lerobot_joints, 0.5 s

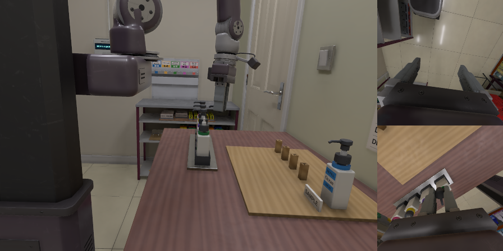R joints 68 23 16 133 -12 13 -121, 142 -419 191, -7 6 -100, -90 43 9, 22. L joints 9 23 15 102 0 40 -8, 442 246 273, 0 0 -100, 0 100 0, 94. Torso joints 847. Base. Camera -554 -312 310, 97 -2 -25, -1 -100 4
{"right_j1.pos": 68.1, "right_j2.pos": 23.4, "right_j3.pos": 15.5, "right_j4.pos": 133.1, "right_j5.pos": -11.6, "right_j6.pos": 12.8, "right_j7.pos": -120.9, "right_grip.pos": 24, "left_j1.pos": 8.5, "left_j2.pos": 22.6, "left_j3.pos": 14.9, "left_j4.pos": 102.5, "left_j5.pos": -0.1, "left_j6.pos": 40.2, "left_j7.pos": -8.5, "left_grip.pos": 100, "t1.pos": 846.7, "forward.pos": 0.0, "left.pos": 0.0, "turn_left.pos": 0.0}

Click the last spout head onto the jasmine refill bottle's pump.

{"right_j1.pos": 62.8, "right_j2.pos": 15.6, "right_j3.pos": 22.4, "right_j4.pos": 136.5, "right_j5.pos": -8.3, "right_j6.pos": 12.5, "right_j7.pos": -142.0, "right_grip.pos": 0, "left_j1.pos": 8.5, "left_j2.pos": 24.7, "left_j3.pos": 9.7, "left_j4.pos": 105.5, "left_j5.pos": 0.0, "left_j6.pos": 40.2, "left_j7.pos": -8.5, "left_grip.pos": 100, "t1.pos": 842.7, "forward.pos": 0.0, "left.pos": 0.1, "turn_left.pos": 0.0}
